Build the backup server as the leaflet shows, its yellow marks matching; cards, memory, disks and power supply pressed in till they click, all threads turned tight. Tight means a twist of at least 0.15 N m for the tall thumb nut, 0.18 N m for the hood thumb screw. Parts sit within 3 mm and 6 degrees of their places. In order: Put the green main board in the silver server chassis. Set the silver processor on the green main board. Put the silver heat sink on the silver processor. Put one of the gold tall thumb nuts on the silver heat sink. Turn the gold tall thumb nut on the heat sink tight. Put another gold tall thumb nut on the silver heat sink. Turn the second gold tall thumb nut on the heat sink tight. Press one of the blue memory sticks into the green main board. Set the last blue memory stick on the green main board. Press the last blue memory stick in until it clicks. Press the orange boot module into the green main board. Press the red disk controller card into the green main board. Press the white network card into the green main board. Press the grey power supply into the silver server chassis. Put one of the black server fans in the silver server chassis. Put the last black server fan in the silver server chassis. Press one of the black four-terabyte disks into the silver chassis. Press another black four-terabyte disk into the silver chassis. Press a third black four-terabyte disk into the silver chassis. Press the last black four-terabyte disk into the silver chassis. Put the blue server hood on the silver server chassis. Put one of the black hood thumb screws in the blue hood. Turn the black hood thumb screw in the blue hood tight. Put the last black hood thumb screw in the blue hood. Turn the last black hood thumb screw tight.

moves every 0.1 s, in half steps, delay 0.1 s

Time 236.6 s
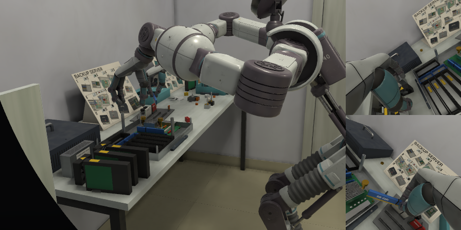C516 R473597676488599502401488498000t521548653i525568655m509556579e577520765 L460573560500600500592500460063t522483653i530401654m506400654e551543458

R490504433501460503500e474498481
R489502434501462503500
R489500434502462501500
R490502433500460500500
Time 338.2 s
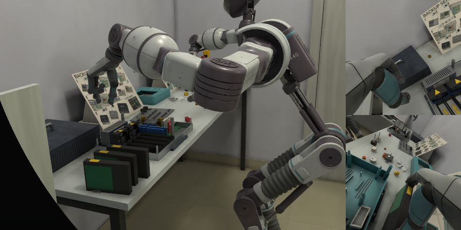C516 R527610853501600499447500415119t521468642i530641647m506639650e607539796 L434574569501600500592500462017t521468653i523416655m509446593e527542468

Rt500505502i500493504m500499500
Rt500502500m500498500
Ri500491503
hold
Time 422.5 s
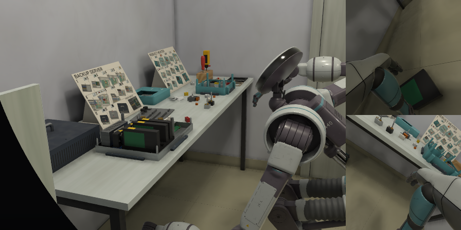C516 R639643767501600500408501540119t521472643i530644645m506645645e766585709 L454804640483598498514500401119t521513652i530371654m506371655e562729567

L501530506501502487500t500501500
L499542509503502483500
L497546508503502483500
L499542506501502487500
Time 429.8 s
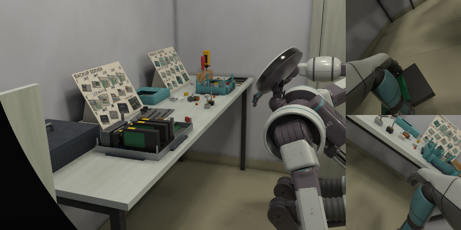C516 R639643767501600500408501540119t521472643i530644645m506645645e766585709 L521791570499600500510500401096t521502654i530387655m506386654e622717508

L559488436
L558488437e558466475
L561488437
L561488437
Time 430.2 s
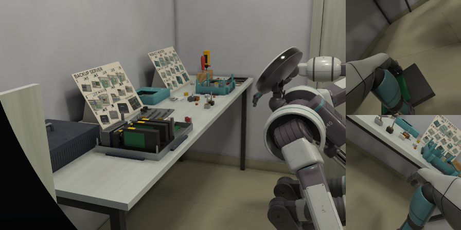C516 R639643767501600500408501540119t521472643i530644645m506645645e766585709 L533789557499600501509501400096t521502654i530387655m506386654e634709501

L558488437499500497500
L557488439
L553488441
L549490448498502499500
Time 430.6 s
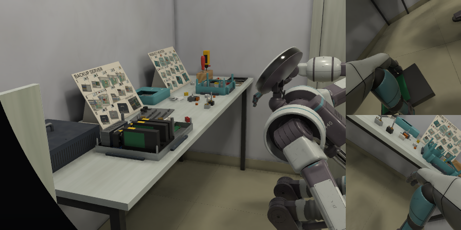C516 R639643767501600500408501540119t521472643i530644645m506645645e766585709 L546787543500600501510501400096t521502654i530387655m506386654e646701497

L539490456t502465501e535476493
L530492467
L522494476
L513494487
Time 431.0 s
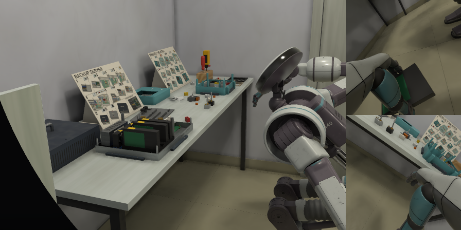C516 R639643767501600500408501540119t521472643i530644645m506645645e766585709 L553786535500600501509501400096t521502654i530387655m506386654e654696495

hold
hold
hold
hold
R500494500e500492500 L500492500e496486491
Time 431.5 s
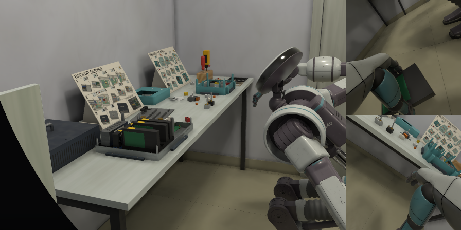C516 R639643767501600500408501540119t521472643i530644645m506645645e766585709 L554785534500600500509500400096t522502654i530387655m506386655e656694495

R500486500e500484500 L500482500e495472482
R502478501e500474500 L500474500e495462478
R503470499e500466500 L500466500e495458478
R503462499e502458501 L500456500e496454481
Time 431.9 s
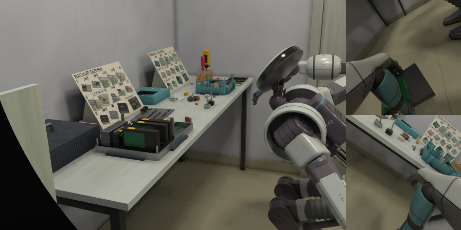C516 R639640767501600500408501540119t521472643i530644645m506645645e766582709 L554782534501600500509500400096t522502654i530387655m506386655e655690492

R503454499e503452502 L497448501e497448479
R502446501e503448502 L497442501e497444479
R500442500e503448502 L499440502e499444478
R500452500e504452505 L500448500502500501500e499450483
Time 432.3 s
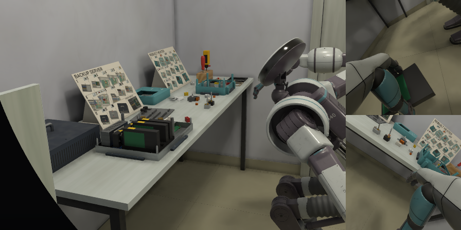C516 R640630767501600500408501540119t521472643i530644645m506645645e766572709 L554772534500600500509500400096t522502654i530387655m506386655e654680488

R502458501499500502500e506456506 L498454499e499456487
R502458501e506454509 L500456500e499456490
R500456500e506450509 L499452502e497454489
R500458500e505450510 L500454500e497454489
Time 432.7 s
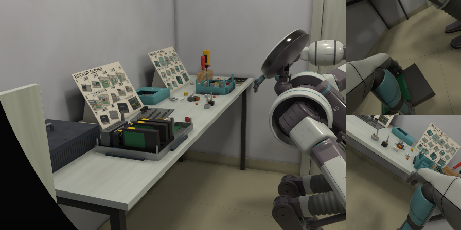C516 R640620767501600500408501540119t521472643i530644645m506645645e767562710 L554762534500600501509501400096t522502654i530387655m506386655e653670485

R500460500e505450510 L500456500e498456492
R500458500e506448509 L500454500e498454492
R500458500e506448509 L499452502e498454492
R502458501e505448510 L497454501e498454492
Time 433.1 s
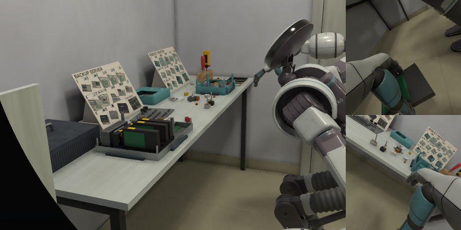C516 R640611767500600500408501540119t521472643i530644645m506645645e768552712 L554753534500600501509501400096t522502654i530387655m506386655e653661483

R502456501e505448510 L499454502e498452492
R500458500e505446510 L500452500e498452492
R500456500e504446509 L500450500e499452490
R500458500e504448509 L498454499e499452490
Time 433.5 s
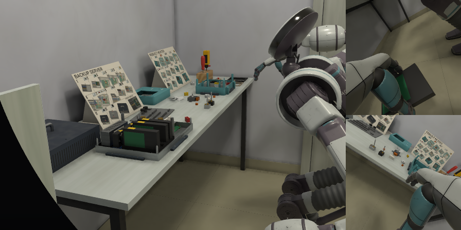C516 R640602767500600499408501540119t521472643i530644645m506645645e769541715 L554744534500600501509501400096t522502654i530387655m506386655e652651481

R500458500e504450509 L500456500e498454492
R500462500e504452509 L500458500e500456493
R500462500e504452509 L500456500e500456493
R500458500e504452509 L500454500e498454492
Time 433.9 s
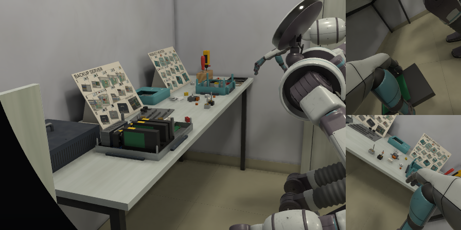C516 R640593767500600500408501540119t521472643i530644645m506645645e770530717 L554736534500600501509501400096t522502654i530387655m506386655e651642480

R499456502e504450509 L500452500e499452490
R499460502e502452508 L500456500e498454492
R500462500e503454507 L500456500e498456492
R502460501e503456507 L500456500e498454492
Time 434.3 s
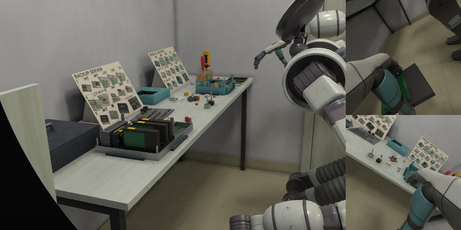C516 R640585767500600500408501540119t521472643i530644645m506645645e770520719 L554727534500600501509501400096t522502654i530387655m506386655e651633478

R502456501e503454507 L500454500e499452490
R499460502e502454508 L503456499e498452492
R499458502e500452507 L501454498e497452489
R499458502e501454506 L500454500e497452489
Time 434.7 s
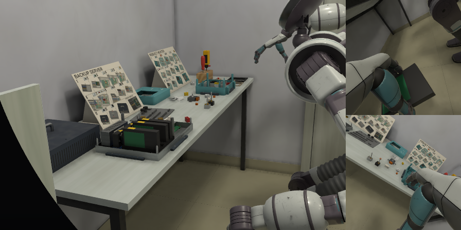C516 R640576767501600500408501540119t521472643i530644645m506645645e771510720 L554718534500600501509501400096t522502654i530387655m506386655e650624477

R500458500e501456506 L499454502e496454491
R500462500e501454506 L502456501e495452490
R500464500e500454504 L503458499e495450490
R500470500e499454506 L503466499e494454491
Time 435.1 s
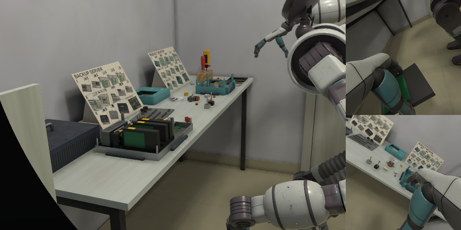C516 R639568767500600500408501540119t521472643i530644645m506645645e771501721 L554710534500600501509501400096t522502654i530387655m506386655e649614475

R500478500e500464504 L500474500e494462491
R502486501e499476502 L500482500e492476490
R500494500 L503490499498500499500e494484491
R500496500500500500500 Le495490492
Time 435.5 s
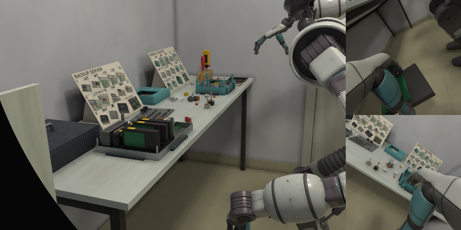C516 R639564767501600500408501540119t521472643i530644645m506645645e771493722 L554706534500600501509501400096t522502654i530387655m506386655e648606473

hold
hold
hold
B504499500
B514496501
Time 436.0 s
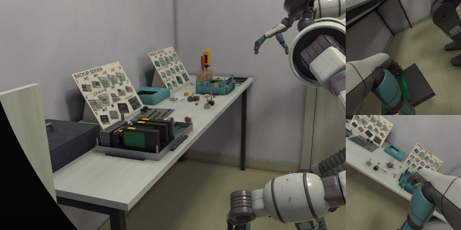C516 R639564767501600500408501540119t521472643i530644645m506645645e771493722 L554706534501600500509500400096t522502654i530387655m506386655e647605472

B529492501
B543488502
B551486502
B551486502
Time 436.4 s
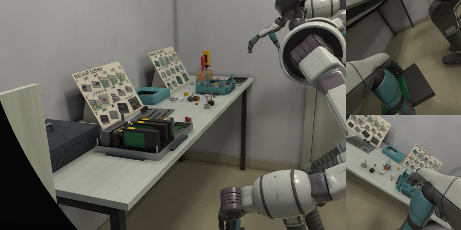C516 R628563775500600500408500539119t521472643i530644645m506645645e762493729 L544706542500600501509500400096t522502654i530387655m506386655e639605479

B542489502
B528493501
hold
hold
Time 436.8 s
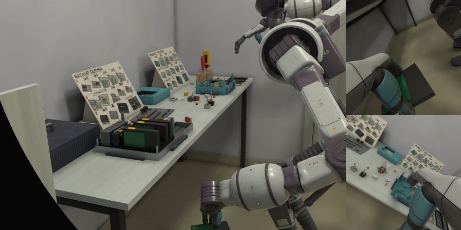C516 R613564786501600499408502539119t521472643i530644645m506645645e747493741 L531706552501600500510500400096t522502654i530387655m506386655e625605490

hold
hold
hold
hold
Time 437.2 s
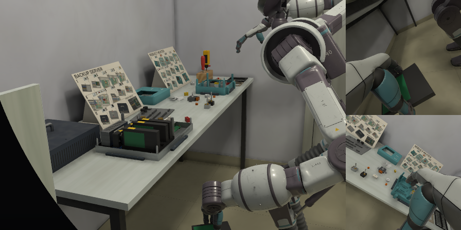C516 R615563785501600500408501539119t521472643i530644645m506645645e747493741 L532706551501600500510500400096t522502654i530387655m506386655e625605490

hold
hold
L500494500
hold
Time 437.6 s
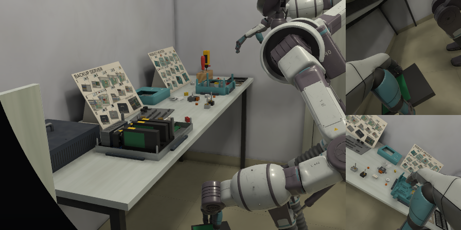C516 R615563785501600500408501539119t521472643i530644645m506645645e747493741 L532706551501600500510500400096t522502654i530387655m506386655e625605490

L500496500
L499488494
L498474485
L494458472500498500500
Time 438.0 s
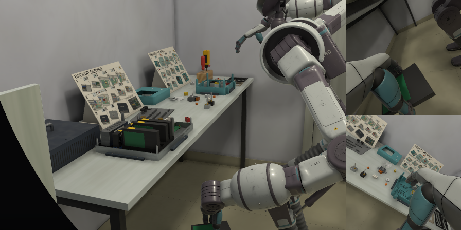C516 R615564785501600500408501539119t521472643i530644645m506645645e747493741 L532704550501600500510500400096t522502654i530387655m506386655e625605490

L490444463
L486434454500498500500
L485426448500498500500
L486422447500496500500
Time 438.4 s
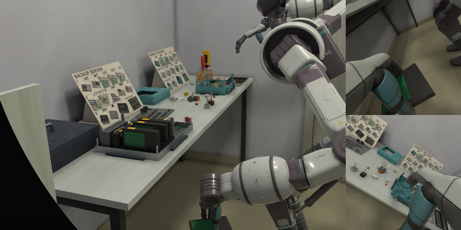C516 R615564785501600499408501539119t521472643i530644645m506645645e747493741 L530693542501600500511500401096t522502654i530387655m506386655e627599486

L486420447
L486422444
L486422444500498500500
L485422446498496499500e508476491
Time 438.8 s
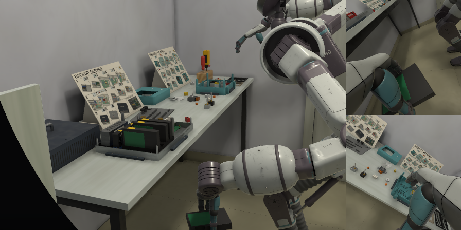C516 R615563785501600499408501539119t521472643i530644645m506645645e747493741 L526677530500600501513501401096t522502654i530387655m506386655e629591483

L485420448498496499500
L483416452500496500500
L484416454500496500500
L483414459498496499500
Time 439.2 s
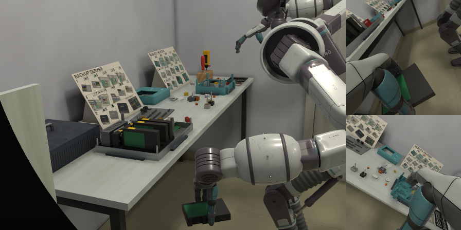C516 R615563785501600500408501539119t521472643i530644645m506645645e747493741 L523660519500600501516501401096t522502654i530387655m506386655e631586481

L482412465498496499500
L483408471498496499500
L483408475500494500500
L483406478500494500500
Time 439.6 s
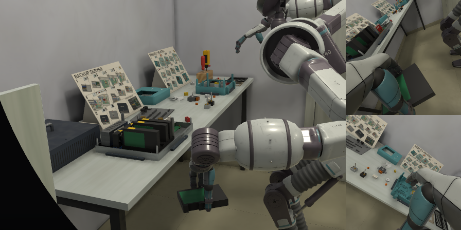C516 R615563785501600500408501539119t521472643i530644645m506645645e747493741 L519642512500600501519500402096t522502654i530387655m506386655e630581479

L482406479500494500500
L480406483498494499500
L477408483498494499500
L466414490500494500500
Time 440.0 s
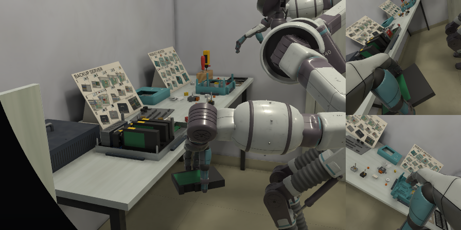C516 R615563785501600500408501539119t521472643i530644645m506645645e747493741 L515623508500600500523500403096t522502654i530387655m506386655e628577477

L449422499500494500500
L432442511500494500500
L417464519499494502500
L412482527
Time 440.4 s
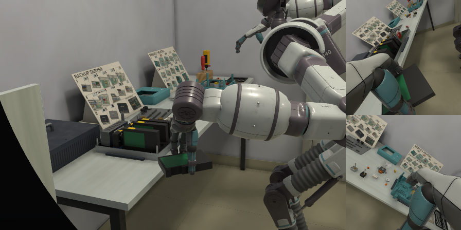C516 R615563785501600500408501539119t521472643i530644645m506645645e747493741 L504610508500600501527501404096t522502654i530387655m506386655e618572475

L412492532499496502500
L411496534
L412498532500496504500
L412498532500496504500
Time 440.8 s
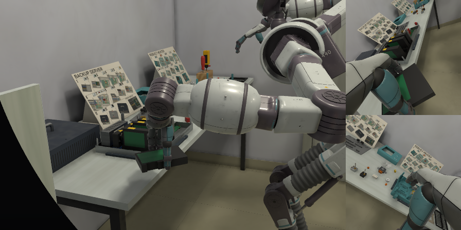C516 R615563785501600500408501539119t521472643i530644645m506645645e747493741 L485609515500600500530500405096t522502654i530387655m506386655e600566474

L411498534500496504500
L411496534498496503500
L412498535498496503500
L412498535500496504500
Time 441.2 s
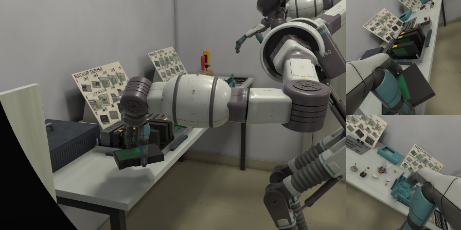C516 R615563785501600500408501539119t521472643i530644645m506645645e747493741 L466609521499600499533500405096t522502654i530387655m506386655e583559475

L411496534500496504500
L412496532500496504500
L413498533500496504500
L417500531
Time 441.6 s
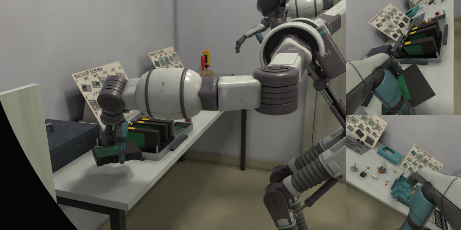C516 R615563785501600500408501539119t521472643i530644645m506645645e747493741 L448609528498600500535500406096t522502654i530387655m506386655e565549479

L424500528498498503500
L435508525498496503500
L444522522
L461534513
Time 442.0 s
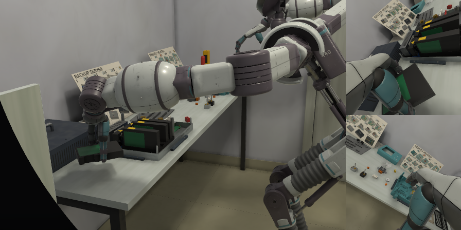C516 R615563785501600500408501539119t521472643i530644645m506645645e747493741 L433611534497600499537500407096t522502654i530387655m506386655e549539487

L481542504
L497542498e492510502
L502534497
L504520498
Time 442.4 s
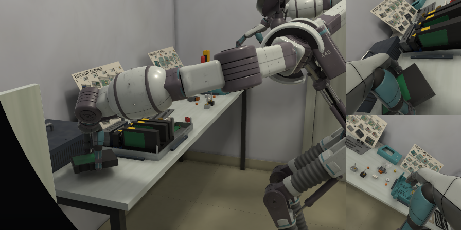C516 R615564785501600500408501539119t521472643i530644645m506645645e747493741 L429620535497600499538500407096t522502654i530387655m506386655e543537491

L502506501
hold
hold
hold
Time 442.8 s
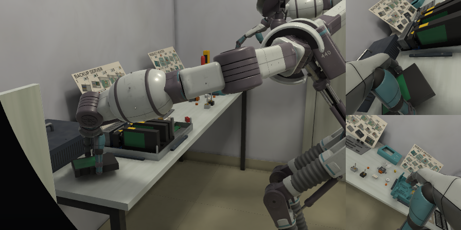C516 R615563785501600500408501539119t521472643i530644645m506645645e747493741 L429622535496600499538500407096t522502654i530387655m506386655e542537491

hold
hold
L501494498
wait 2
L502494501t501466501i499524500m501512500
hold
L502496501
L502504501
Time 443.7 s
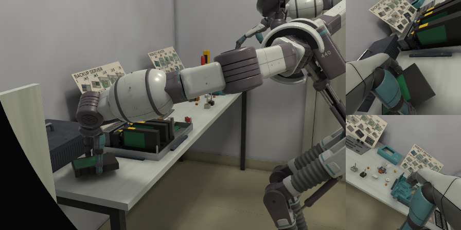C516 R615563785501600500408501539119t521472643i530644645m506645645e747493741 L429622535496600499538500407096t522502654i530387655m506386655e543538491

L502510501
L499514502
L499512502501498503500
L502510501
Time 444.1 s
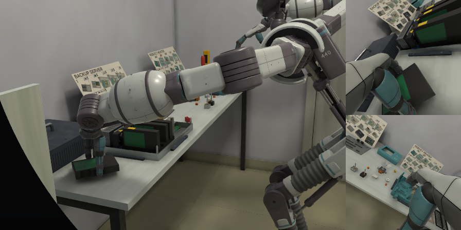C516 R615563785501600500408501539119t521472643i530644645m506645645e747493741 L429624535496600499538500407096t522502654i530387655m506386655e542538492

L502508501500500500500
L502504501
L500504500
hold
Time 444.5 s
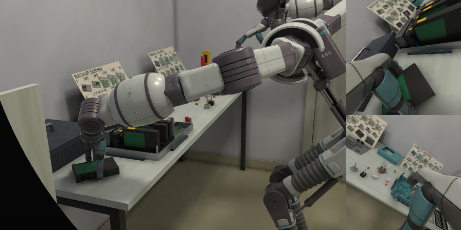C516 R615563785501600500408501539119t521472643i530644645m506645645e747493741 L429627535496600499538501408096t522502654i530387655m506386655e542538492

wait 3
L502500501t501476501i499517500m500509499
L502502501t500493501i500505500m500503500
Lt500501500i500499500m500499500
hold
Li500499500m500499500
Lt501500500i500499500m500499500
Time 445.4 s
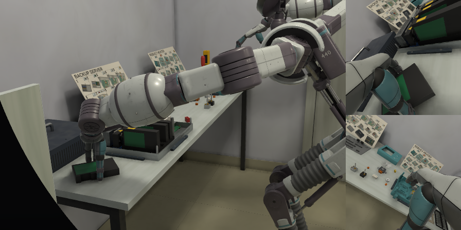C516 R615563785501600500408501539119t521472643i530644645m506645645e747493741 L429628535496600499538501408101t521505653i530384655m506384655e541538492

Lt501502500i500497500m500496500
L500502500t501507499i500490500m500489500
Lt500509498m500484499
Lt500506499m500484499
Li500496499m500491499
Lm500501500
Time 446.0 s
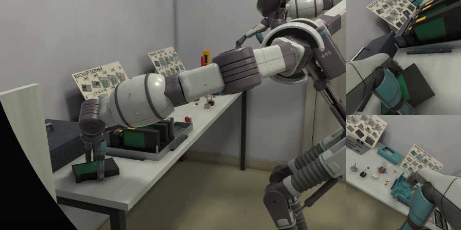C516 R615563785501600499408501539119t521472643i530644645m506645645e747493741 L429628535495600499538501408119t522513652i530374655m506369654e542538492

Lt500499500
Lm500504500
Lm500502500
hold
hold
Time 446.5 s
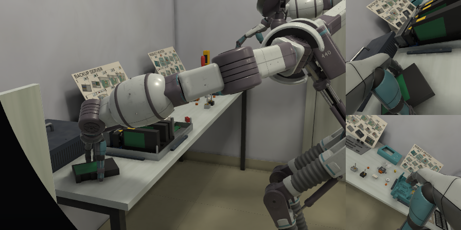C516 R615563785501600500408501539119t521472643i530644645m506645645e747493741 L429628535496600499538501408119t522513652i530371654m506370654e541538492

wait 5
L500496500
L500486500
L500472500
L500462500
L501454498
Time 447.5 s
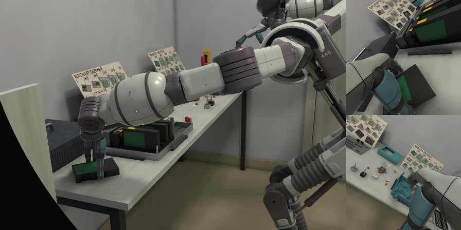C516 R615563785501600500408501539119t521472643i530644645m506645645e747493741 L429625535495600499538501407119t522513652i530371654m506370654e542538491

L501442498
L500432500
L502420501
L500416500
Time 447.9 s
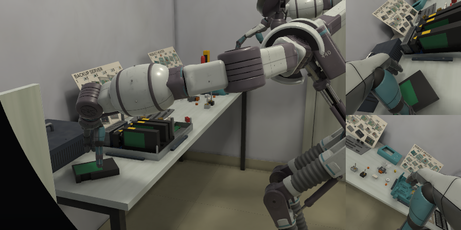C516 R615563785501600499408501539119t521472643i530644645m506645645e747493741 L429613535495600499538501408119t522513652i530371654m506370654e545537490

L500422500
L499434502
L499452502
L498468499
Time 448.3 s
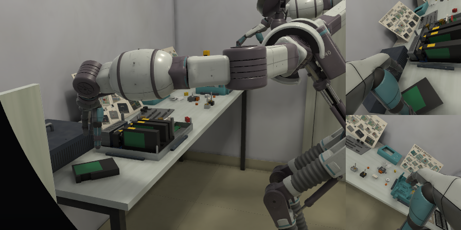C516 R615563785501600499408501539119t521472643i530644645m506645645e747493741 L429597535495600499538501407119t522513652i530371654m506370654e547535489

L498484499
L500494500
hold
hold
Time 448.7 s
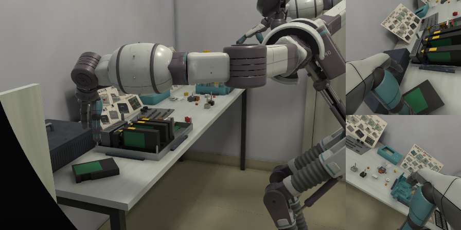C516 R615563785501600500408501539119t521472643i530644645m506645645e747493741 L429593535496600499538501407119t522513652i530371654m506370654e546534489

hold
hold
L500502500
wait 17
L499500502
L497500501502500501500
L496498502
